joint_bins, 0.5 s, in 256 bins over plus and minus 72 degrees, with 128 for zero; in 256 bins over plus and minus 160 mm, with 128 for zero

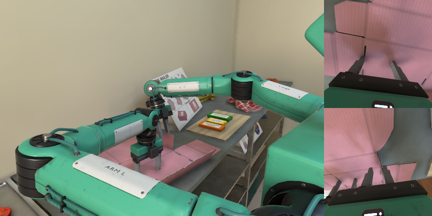R joints 98 13 -103 51 -65 100 -143, 705 -111 67, -31 1 -95, 1 -100 -2, 30. L joints 96 25 -100 94 95 -82 69, 594 65 15, 0 0 -100, 1 -100 0, 79. Torso joints 494. Base. Camera 19 463 501, 73 -60 -33, -65 -76 -4

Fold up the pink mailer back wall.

128 127 127 126 127 128 128 25 128 128 128 128 128 128 128 185 128 128 128 128
